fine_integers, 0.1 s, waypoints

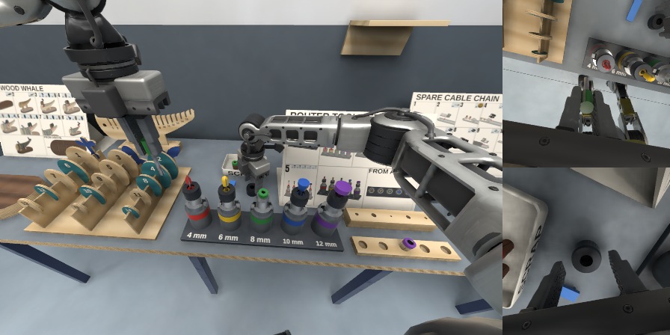R 505 -104 44, 1 0 -100, -94 -34 -1, 58. L 410 112 287, 0 0 -100, -27 -96 0, 15. Base. Camera 122 -18 462, 73 -16 -66, -21 -98 0
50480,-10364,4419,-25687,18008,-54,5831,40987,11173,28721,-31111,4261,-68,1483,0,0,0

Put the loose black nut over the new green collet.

50470,-10398,3145,-25685,18004,-68,5831,40996,11168,28793,-31113,4278,-65,36,-53,3,-3
